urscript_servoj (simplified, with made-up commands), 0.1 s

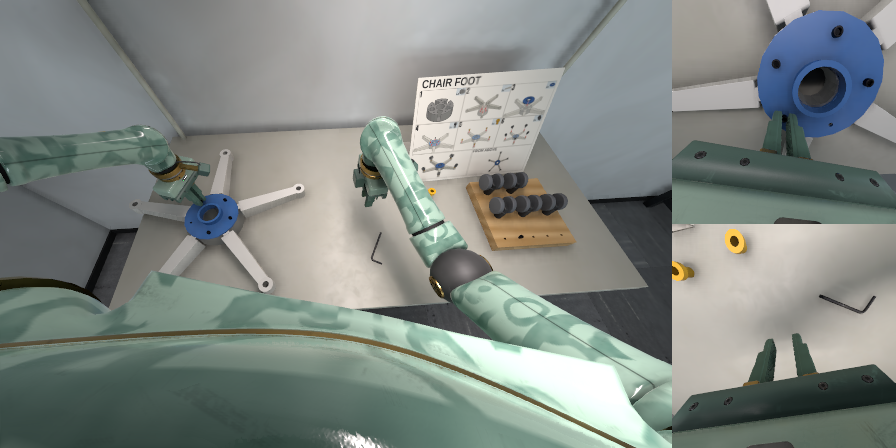R joints 40 -10 -34 73 63 -135 156, 480 -6 92, 1 1 -100, -93 -36 -1, 24. L joints 71 73 -98 90 100 -69 126, 399 477 66, 1 0 -100, -100 4 -1, 8. Torso joints 380. Base. Camera 115 13 617, 45 9 -89, 19 -98 0
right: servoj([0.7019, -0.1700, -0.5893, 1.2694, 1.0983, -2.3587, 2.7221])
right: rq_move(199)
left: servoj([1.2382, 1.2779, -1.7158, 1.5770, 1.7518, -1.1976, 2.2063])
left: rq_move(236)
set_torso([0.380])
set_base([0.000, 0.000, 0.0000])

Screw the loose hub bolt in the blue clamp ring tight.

right: servoj([0.7011, -0.1697, -0.5892, 1.2708, 1.0985, -2.3594, 2.7226])
left: servoj([1.2106, 1.2757, -1.6780, 1.5698, 1.7617, -1.2199, 1.6715])
left: rq_move(255)
set_base([0.000, 0.000, 0.0001])
